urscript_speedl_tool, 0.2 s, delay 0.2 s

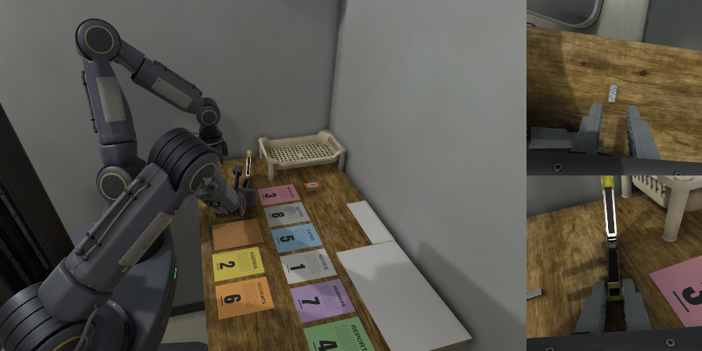R -82 636 837, 9 47 88, 99 0 -10, 16. L -170 589 864, 0 100 1, -26 -1 97, 24. Base. Camera 1572, -1 57 82, 100 3 0

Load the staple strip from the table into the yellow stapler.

speedl(in_tool([-0.001, 0.002, 0.001, 0.00, 0.00, 0.00]), a=5) # right
rq_move(226) # right
speedl(in_tool([-0.003, -0.003, 0.009, 0.00, 0.00, 0.00]), a=5) # left
rq_move(199) # left
set_base([0.000, 0.000, 0.00])
